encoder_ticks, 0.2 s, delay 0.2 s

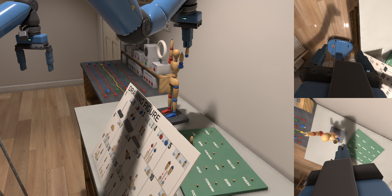R joints 35 40 79 1 -104 -2, 586 -566 1155, 21 -14 -97, -53 -85 0, 4. L joints -25 23 93 0 -115 25, 512 13 1061, 0 0 -100, 0 -100 0, 94. Torso joints 840. Base. Camera -329 -408 1325, 91 0 -41, 1 -100 3
2445,2505,2941,2055,865,2020,4,1762,2305,3101,2048,739,2334,94,840,0,0,2048

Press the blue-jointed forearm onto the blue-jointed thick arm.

2411,2556,2894,2042,863,2071,0,1762,2305,3101,2048,739,2334,94,840,0,0,2048
